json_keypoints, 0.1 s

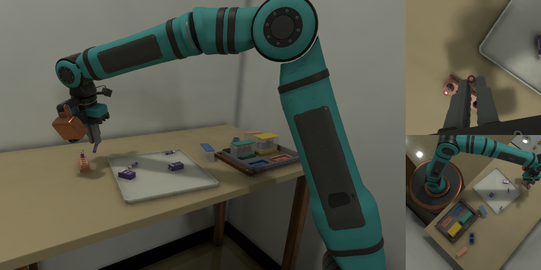R 618 551 89, 18 -15 -97, -61 -79 1, 9. Camera -243 541 367, 88 -37 -29, -37 -93 6
{"arm": {"points": [595.8, 569.2, 205.6, 626.8, 562.9, 89.0, 609.2, 539.9, 89.1]}}

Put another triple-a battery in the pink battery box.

{"arm": {"points": [573.7, 601.5, 197.6, 621.1, 577.8, 89.4, 608.9, 562.0, 89.4]}}
